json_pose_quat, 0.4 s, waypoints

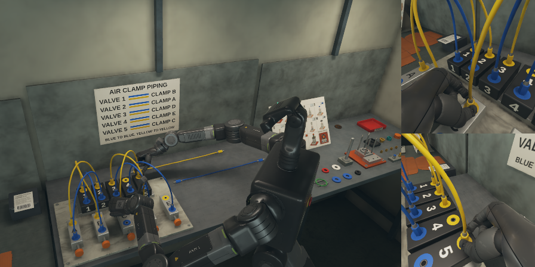R 663 -87 93, -5 58 -81, 99 12 3, 0, tips 16 37 123, 16 59 126, 7 45 63, -10 43 55, -22 42 51. L 606 122 70, 28 -50 -82, -92 -37 -9, 0, tips 16 -38 124, 16 -60 126, 7 -45 62, -10 -43 56, -22 -42 51. Base. Camera -130 971 1110, 36 -78 -52, -89 -45 5
{"right": {"position": [0.663, -0.087, 0.093], "rotation": [0.219, -0.627, -0.717, -0.212], "gripper": 0.000, "thumb": [0.016, 0.037, 0.123], "index": [0.016, 0.059, 0.126], "middle": [0.007, 0.045, 0.063], "ring": [-0.010, 0.043, 0.055], "little": [-0.022, 0.042, 0.051]}, "left": {"position": [0.606, 0.122, 0.070], "rotation": [0.131, 0.783, -0.544, 0.271], "gripper": 0.000, "thumb": [0.016, -0.038, 0.124], "index": [0.016, -0.060, 0.126], "middle": [0.007, -0.045, 0.062], "ring": [-0.010, -0.043, 0.056], "little": [-0.022, -0.042, 0.051]}, "base": [0.000, 0.000, 0.000]}

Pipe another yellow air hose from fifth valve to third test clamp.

{"right": {"position": [0.661, -0.089, 0.075], "rotation": [0.219, -0.627, -0.718, -0.207], "thumb": [0.019, 0.066, 0.109], "index": [0.022, 0.024, 0.107], "ring": [-0.011, 0.044, 0.055], "little": [-0.021, 0.042, 0.051]}, "left": {"position": [0.605, 0.122, 0.059], "rotation": [0.133, 0.786, -0.544, 0.263], "thumb": [0.018, -0.069, 0.108], "index": [0.022, -0.026, 0.109], "little": [-0.021, -0.041, 0.050]}}
